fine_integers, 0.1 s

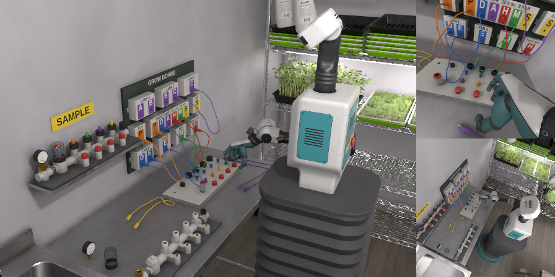R 409 -325 85, 10 39 -92, 97 -23 1, 39, tips 15 9 118, 15 83 116, 6 44 74, -10 41 66, -21 39 59. Base. Camera -262 1279 975, 41 -82 -40, -90 -44 0
40897,-32477,8527,-22350,-17736,-4783,3930,1522,917,11827,1537,8296,11649,607,4397,7419,-1008,4070,6607,-2120,3906,5919,0,0,0

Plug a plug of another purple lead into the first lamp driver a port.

38772,-33806,6382,-22394,-16740,-5681,4026,1503,891,11525,1536,8478,11642,627,4396,7418,-1010,4066,6611,-2084,3912,5930,3,4,-2
